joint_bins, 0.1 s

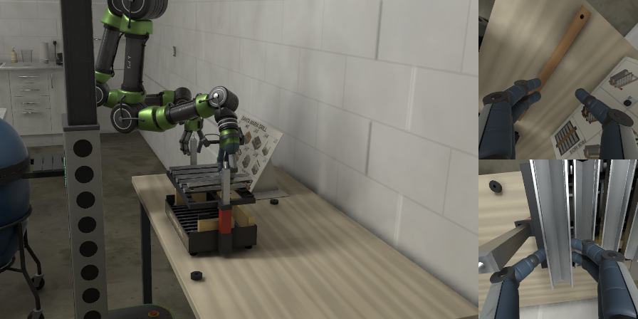R joints 41 -15 125 -27 -85 -134, 290 -459 233, 0 6 -100, 1 100 6, 31, tips 0 -24 144, 12 24 147, -12 24 146. L joints -14 -25 118 -28 -67 -131, 345 200 149, -5 -1 -100, 86 50 -5, 52, tips 0 35 145, 12 -34 146, -12 -34 147. Torso joints 830. Base. Camera -205 -1979 728, 32 91 -26, 95 -32 2

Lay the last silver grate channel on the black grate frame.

128 128 128 128 128 128 34 128 128 128 128 128 128 128 128 128 121 127 121 129 139 125 105 128 128 128 128 128 128 128 128 128 128 128 128 128
